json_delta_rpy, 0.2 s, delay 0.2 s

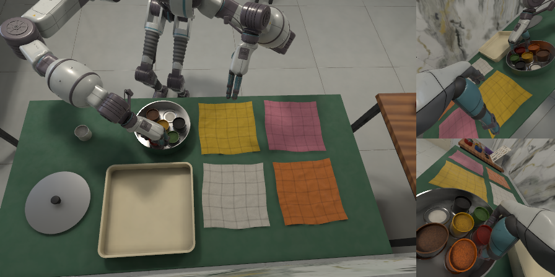R 739 213 848, 0 1 -100, 12 99 1, 40, tips 21 16 153, 22 99 154, 9 54 92. L 478 480 1010, 0 0 -100, -100 0 0, 119, tips 21 13 152, 30 -130 154, 6 -130 154. Base. Camera 1148 477 1850, -43 -5 -90, -22 97 5

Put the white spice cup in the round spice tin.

{"right": {"position": {"x": -0.1, "y": -0.1, "z": 21.8}}}
